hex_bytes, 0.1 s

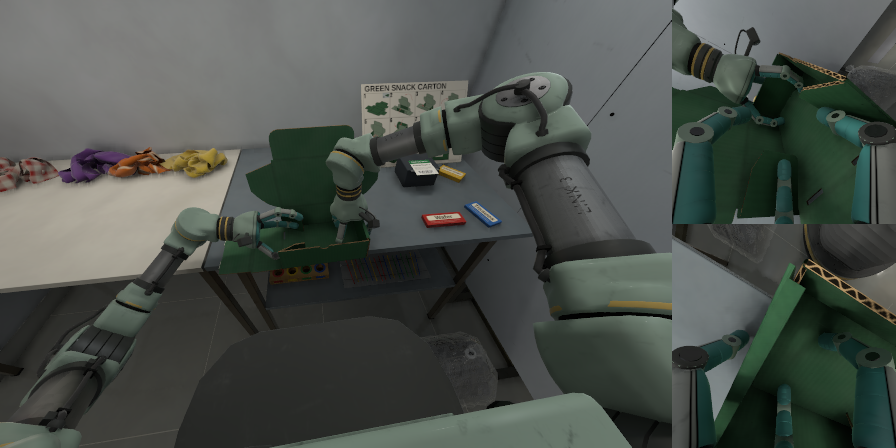R 39 484 425, 5 100 1, -99 5 -13, 86, tips 0 -52 147, 42 27 146, -44 26 146. L -108 442 399, 96 23 16, 3 49 -87, 84, tips 0 50 146, 43 -25 147, -44 -25 147. Base. Head -8 46. Camera 1303, 0 72 69, 100 0 0

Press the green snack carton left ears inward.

8008008008008008004D28008008008117F88047F38027F87D681A75A8008008007528008008007E480E7FA8318187F9800800800800800
